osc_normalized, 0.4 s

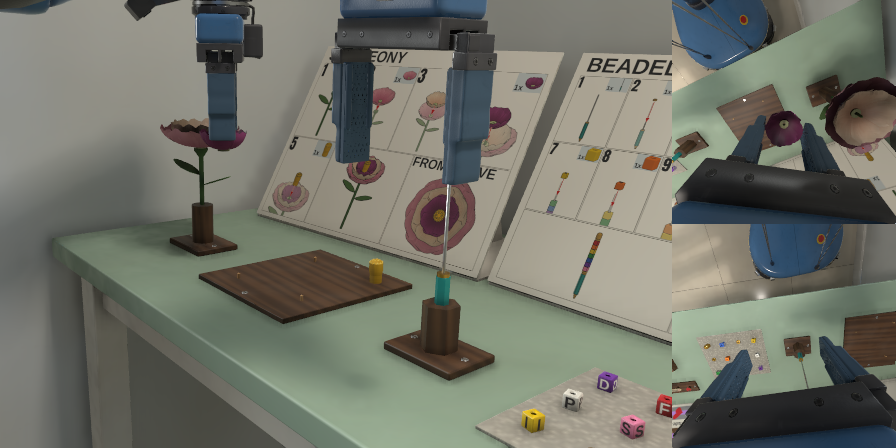R 395 -133 191, 0 0 -100, 0 100 0, 94. L 473 218 172, 1 -1 -100, 59 81 0, 50. Base. Camera 25 -468 265, 65 72 -25, 74 -67 3

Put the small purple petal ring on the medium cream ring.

[0.000, 0.000, 0.000, 0.000, 0.000, 0.000, -1.00, 0.136, 0.452, 0.188, 0.000, 0.000, 0.000, -0.06, 0.000, 0.000, 0.000]
